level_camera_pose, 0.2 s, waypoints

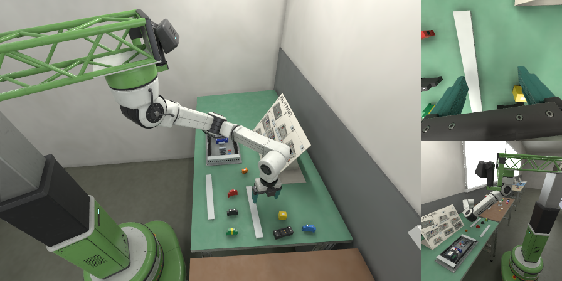R 169 803 479, -1 100 0, 98 1 18, 86. Base. Camera 877, -6 68 73, 100 9 0
R542701370499600500598501518086 B500500500

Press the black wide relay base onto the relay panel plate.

R548701356500600500598500520086
